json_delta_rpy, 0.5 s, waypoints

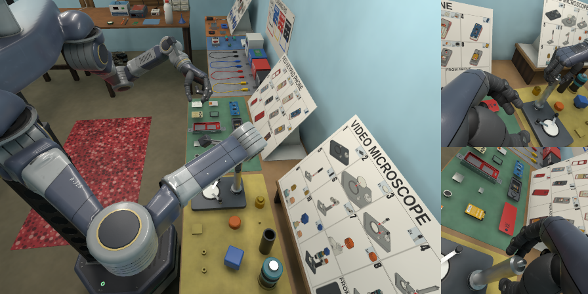R 552 -75 166, -1 0 -100, 19 98 0, 31, tips 15 24 124, 24 70 126, 7 70 125, -10 40 66, -21 39 59. L 425 171 249, -10 -81 -58, -99 12 -1, 30, tips 15 -24 124, 24 -69 126, 6 -69 125, -10 -40 66, -22 -39 60. Base. Camera 461 -567 739, 5 70 -71, 100 -6 1

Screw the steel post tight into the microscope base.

{"right": {"position": {"x": -0.2, "y": 1.6, "z": -1.1}, "rotation": {"roll": -0.2, "pitch": -0.2, "yaw": 50.8}, "grip": 0.31, "thumb": {"thumb_x": 0.0, "thumb_y": 2.6, "thumb_z": 0.0}, "index": {"index_x": 0.0, "index_y": -2.5, "index_z": 0.0}, "middle": {"middle_x": 0.0, "middle_y": -2.5, "middle_z": 0.0}, "ring": {"ring_x": 0.0, "ring_y": 0.1, "ring_z": -0.4}, "little": {"little_x": -0.3, "little_y": 0.1, "little_z": -0.5}}, "left": {"position": {"x": 0.3, "y": 0.4, "z": -0.2}, "thumb": {"thumb_x": 0.1, "thumb_y": 0.1, "thumb_z": 0.0}, "index": {"index_x": 0.0, "index_y": -0.1, "index_z": 0.0}, "middle": {"middle_x": 0.0, "middle_y": -0.2, "middle_z": 0.1}, "ring": {"ring_x": -0.1, "ring_y": -0.3, "ring_z": 0.1}, "little": {"little_x": 0.1, "little_y": 0.0, "little_z": 0.1}}}
